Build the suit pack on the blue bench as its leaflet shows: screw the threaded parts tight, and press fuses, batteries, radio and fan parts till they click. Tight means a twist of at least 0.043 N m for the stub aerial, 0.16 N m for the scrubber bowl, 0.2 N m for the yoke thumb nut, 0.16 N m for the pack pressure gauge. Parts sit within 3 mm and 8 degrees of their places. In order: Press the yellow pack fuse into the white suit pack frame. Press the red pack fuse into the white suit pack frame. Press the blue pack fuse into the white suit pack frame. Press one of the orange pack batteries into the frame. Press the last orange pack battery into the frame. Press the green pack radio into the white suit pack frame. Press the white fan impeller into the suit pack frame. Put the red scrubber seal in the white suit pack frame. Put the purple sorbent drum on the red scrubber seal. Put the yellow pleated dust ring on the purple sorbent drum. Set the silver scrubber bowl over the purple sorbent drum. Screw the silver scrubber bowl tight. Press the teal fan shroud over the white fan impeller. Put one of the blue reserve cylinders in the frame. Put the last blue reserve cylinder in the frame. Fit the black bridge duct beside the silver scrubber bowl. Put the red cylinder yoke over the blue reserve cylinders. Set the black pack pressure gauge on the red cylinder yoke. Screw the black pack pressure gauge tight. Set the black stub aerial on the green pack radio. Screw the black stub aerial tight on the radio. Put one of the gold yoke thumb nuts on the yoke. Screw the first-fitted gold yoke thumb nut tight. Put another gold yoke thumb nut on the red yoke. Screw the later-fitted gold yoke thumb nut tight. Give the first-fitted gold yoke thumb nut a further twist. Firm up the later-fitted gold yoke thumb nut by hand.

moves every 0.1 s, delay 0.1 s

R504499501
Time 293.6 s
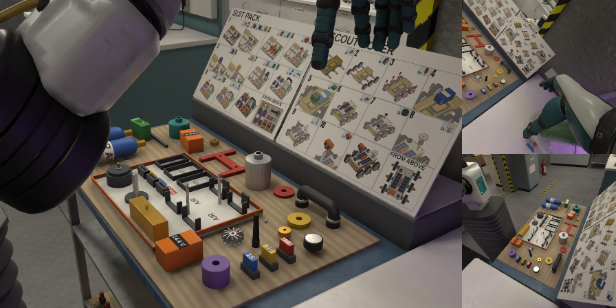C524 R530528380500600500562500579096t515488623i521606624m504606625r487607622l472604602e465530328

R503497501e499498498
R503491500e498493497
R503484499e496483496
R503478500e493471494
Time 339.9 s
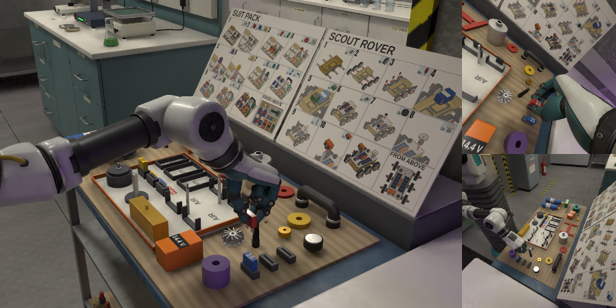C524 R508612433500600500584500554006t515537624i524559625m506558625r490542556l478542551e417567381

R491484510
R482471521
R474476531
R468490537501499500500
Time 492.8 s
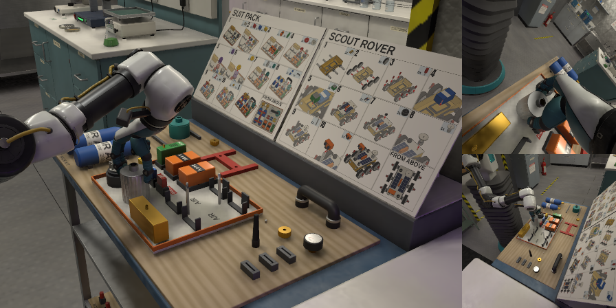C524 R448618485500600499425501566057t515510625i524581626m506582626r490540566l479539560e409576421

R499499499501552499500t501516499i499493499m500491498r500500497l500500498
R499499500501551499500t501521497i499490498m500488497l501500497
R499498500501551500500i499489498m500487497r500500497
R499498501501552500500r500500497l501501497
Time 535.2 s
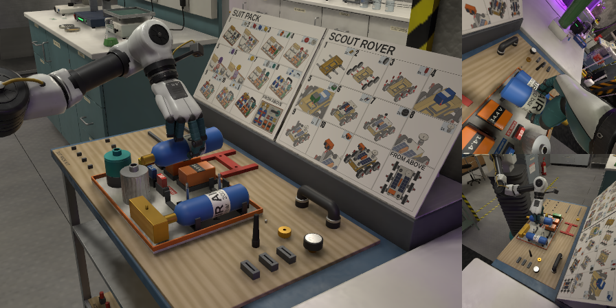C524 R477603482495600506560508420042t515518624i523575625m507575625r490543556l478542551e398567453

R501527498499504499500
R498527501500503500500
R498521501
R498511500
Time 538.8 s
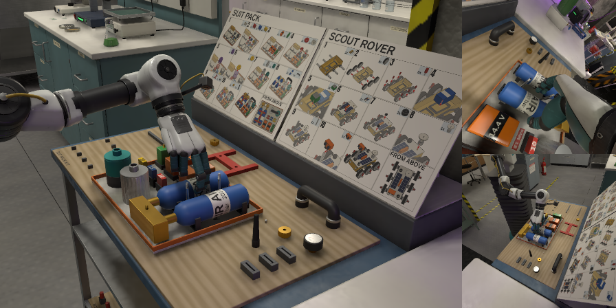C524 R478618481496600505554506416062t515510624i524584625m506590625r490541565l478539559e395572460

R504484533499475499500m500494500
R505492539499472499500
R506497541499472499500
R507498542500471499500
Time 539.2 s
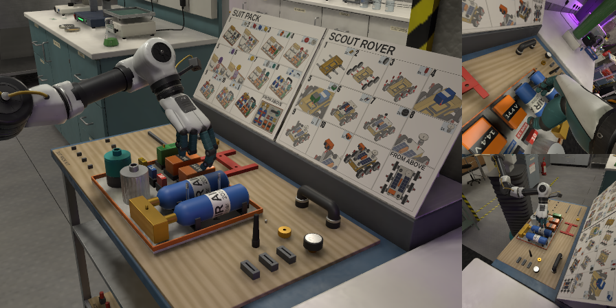C524 R481611495496600503581505441059t515510624i524584625m506583625r490540566l478539560e394574466

R506499541500471499500
R505499541500471498500
R505498540500472498500
R505498539500473498500
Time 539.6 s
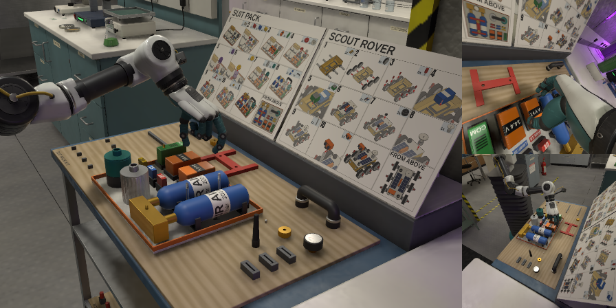C524 R484611513497600500598503480058t515510624i524584625m506583625r490540566l478539560e394575475

R504498529501479499500
R501498514501490499500
hold
hold
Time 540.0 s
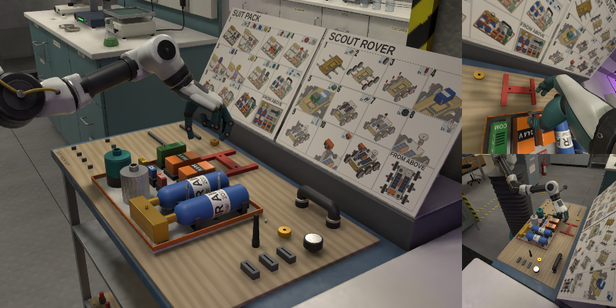C524 R485611523498600500600502504058t515510624i524584625m506583625r490540566l478539560e394575479

R498498499500500500500
hold
hold
R499498500 B500499500
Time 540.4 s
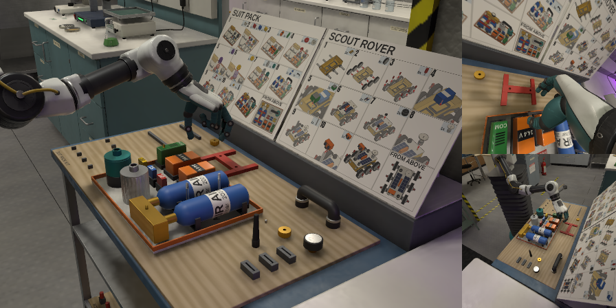C524 R485611523498600500600502504058t515510624i524584625m506583625r490540566l478539560e394575478

B499496500
B497491500
B496486500
B495481500
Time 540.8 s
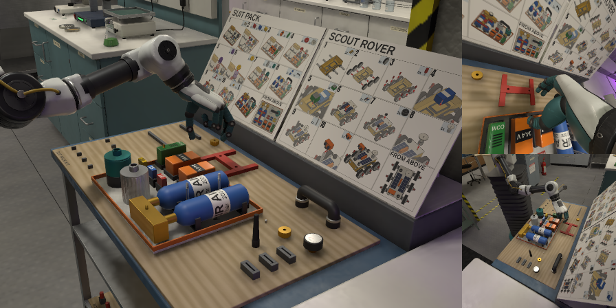C524 R487611521498600500600502504058t515510624i524584625m506583625r490540566l478539560e395575477

B494476500
B493472500
B491469499
B490466499
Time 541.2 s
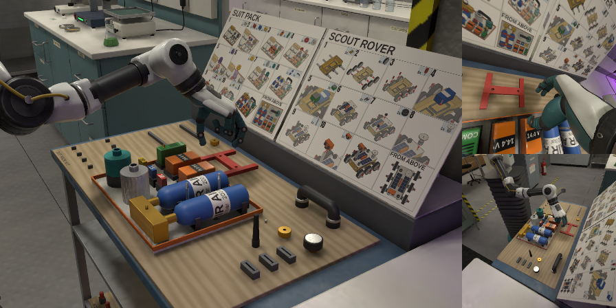C524 R494612512498600500600502504058t515510624i524584625m506583625r490540566l478539560e402575469

B490463500
B489460500
B489458500
B488456500
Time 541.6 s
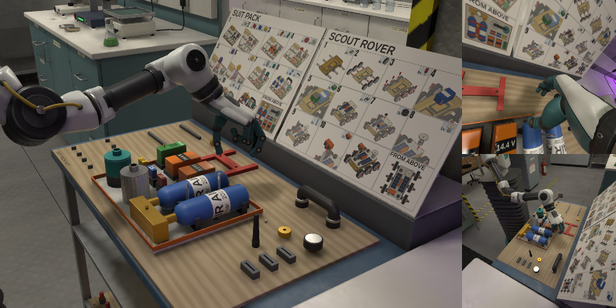C524 R504611498498600500600502504058t515510624i524584625m506583625r490540566l478539560e411575456

B488456499
B488455499
B488455500
B488456500
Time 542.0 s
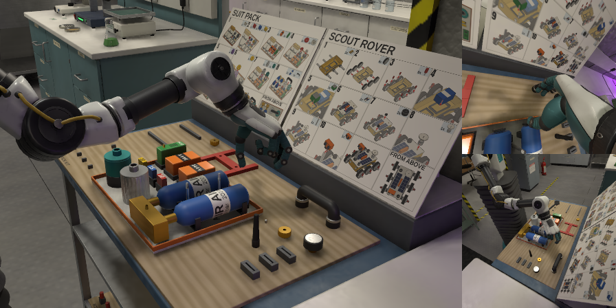C524 R516611483498600500600502504058t515510624i524584625m506583625r490540566l478539560e424575441

B488457500
B488458499
B489461499
B491464500
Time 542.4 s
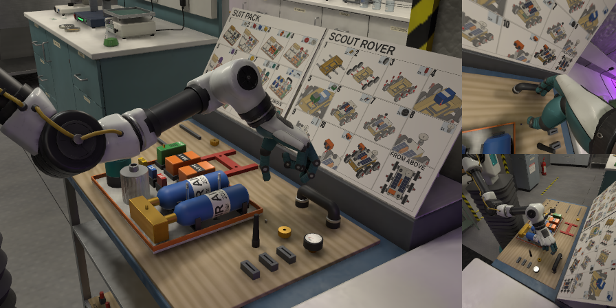C524 R528612467498600500600502503058t515510624i524584625m506583625r490540566l478539560e435575425

B491467500
B492471500
B493474500
B494478500
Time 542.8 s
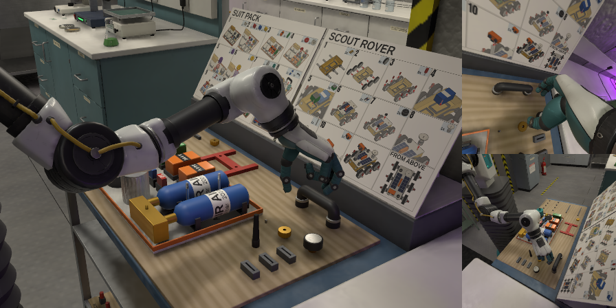C524 R537611456498600500600502504058t515510624i524584625m506583625r490540566l478539560e444575414

B495483500
B497488500
B498493500
hold
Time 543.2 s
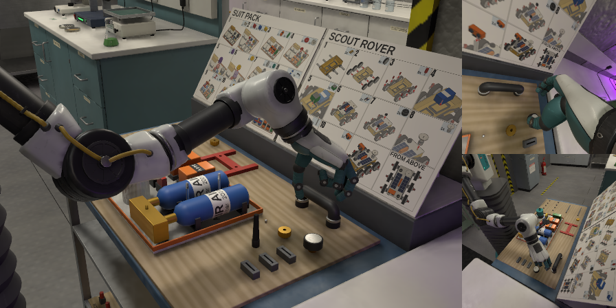C524 R541611450498600500600502504058t515510624i524584625m506583625r490540566l478539560e450575407

hold
hold
hold
hold
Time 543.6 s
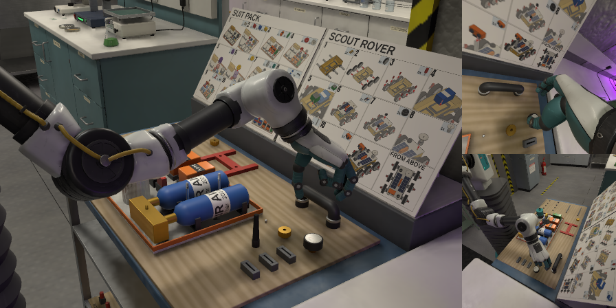C524 R541611451498600500600502504058t515510624i524584625m506583625r490540566l478539560e450575407

R502500514500489499500t500508500i500492500m500495500
R504501529500479499500t500510500i500489500
R505501537500474499500t500505500i500495500m500495500
R506501536501474499500t500503500i500496500m500495500
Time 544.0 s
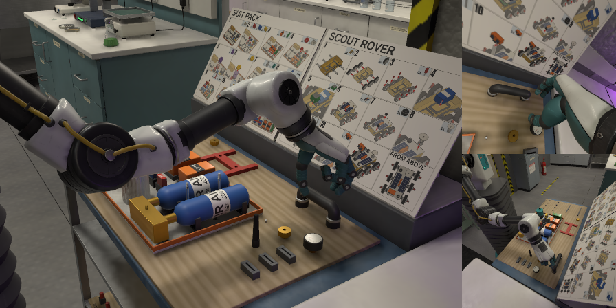C524 R543612458498600500597502523045t515517625i524575625m506579625r490540566l478539560e450574410

R505506531501477499500t500502500m500495500
R503510524501480499500t500509498i499494499m500496499r500500499l501500499
R501508513501488499500t500502500i500499500m500498500r500500501l501500500
R500503504r500500501
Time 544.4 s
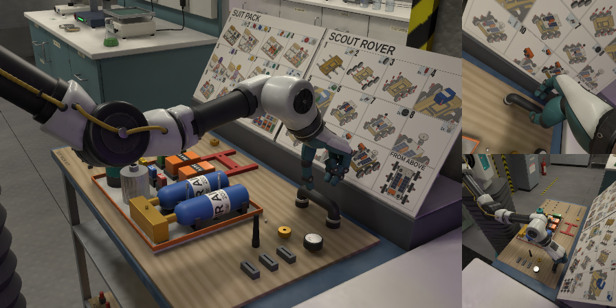C524 R545616471499600500585501553035t515523624i523571625m506574625r490540565l479539559e453569420

R498501500
Ri500501500
hold
hold
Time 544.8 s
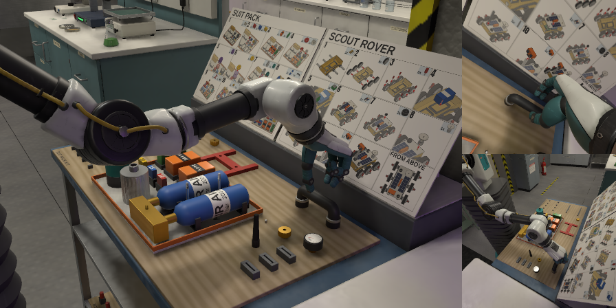C524 R545617471500600500584500554038t515520625i524573625m506573625r490540566l479539560e453569421

hold
hold
hold
R498497499
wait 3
R497504500
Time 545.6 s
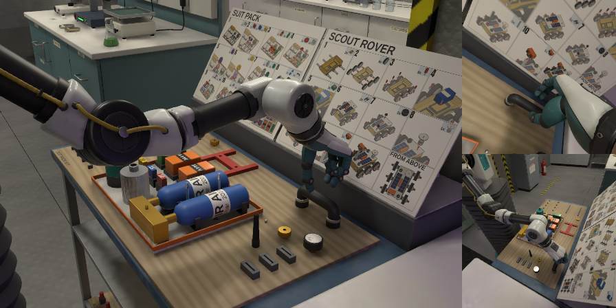C524 R545617471500600501584500554038t515520625i524573625m506573625r490540566l479539560e453569421

R497511501499500499500
R497515501
R498513501
R498510500
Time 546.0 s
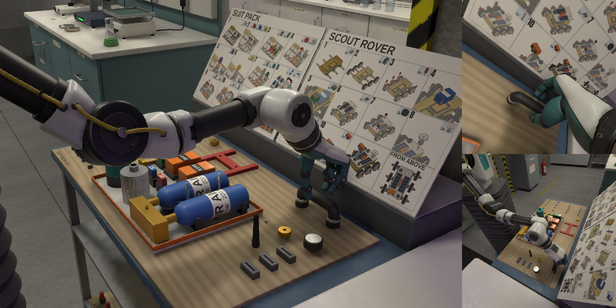C524 R545622471500600500584500554038t515520625i524573625m506573625r490540566l479539560e452569422

R498507499
hold
R498499500
hold
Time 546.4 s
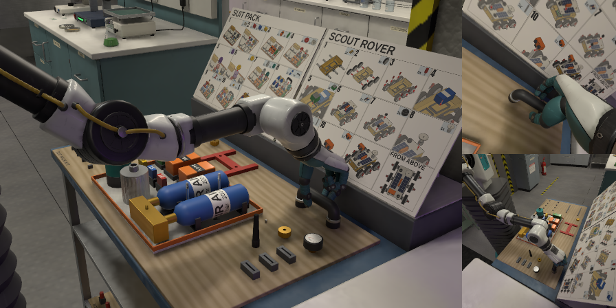C524 R544625471500600500584500554038t515520625i524573625m506573625r490540566l479539560e452569423

hold
Rt500506500i500495500m500495500
hold
Ri500495500m500495500
Rt500505500i500495500m500495500
Rt500505500i500495500m500495500
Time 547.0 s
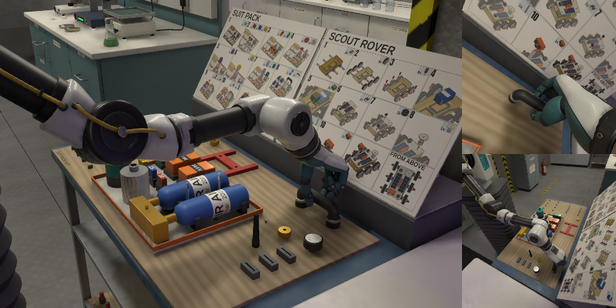C524 R544625471500600500584500554027t515526625i524568625m506568625r490540566l479539560e452569423

Rt500505500i500495500m500495500
Rt499500500i500497500m500499500
Rt500510497i499495499m500495498r500500499l500500499
Rt502521493i498491497m500491496r500500497l500500497
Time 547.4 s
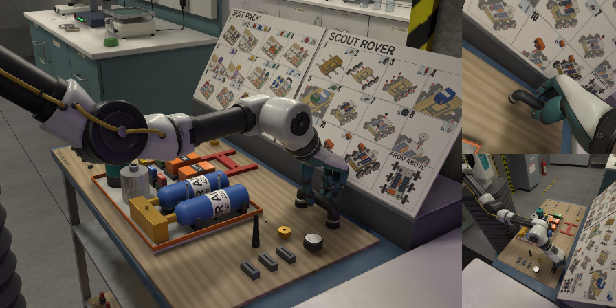C524 R544625471500600500584500554021t515528625i524564626m506565626r490540566l479539560e452569423

Rt503529488i498487495m500487494
Rt503527489r500500497l501500497
R499494500t503527489i498486495m499486494r500500497l501500498
R499489500t503527490i498485495r500500497l501500498
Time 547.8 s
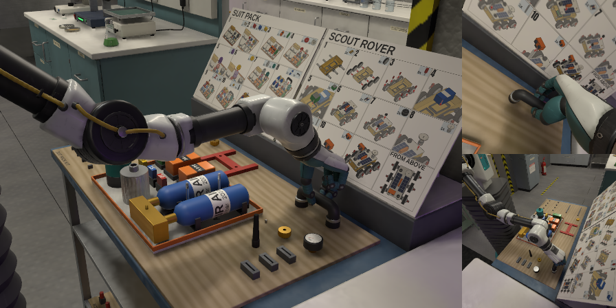C524 R544625471500600500584500554018t515531624i524564625m507564625r490540563l479539557e452569423

R498481499r500500497l500500498
R495475499
R481474502r500501497l500500498
R465476504
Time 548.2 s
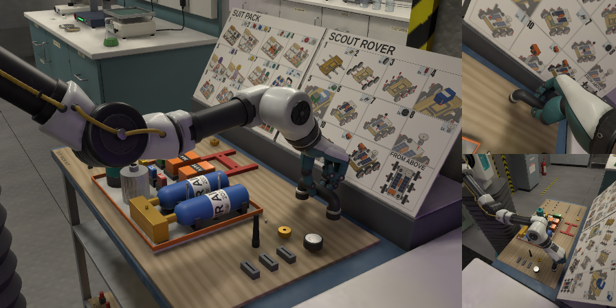C524 R544619471501600500584500554018t515531624i524564625m506564625r490540560l479539554e452570421

R455477506500499500500
R453475507r499501498l500501499
R452475507
R453476506
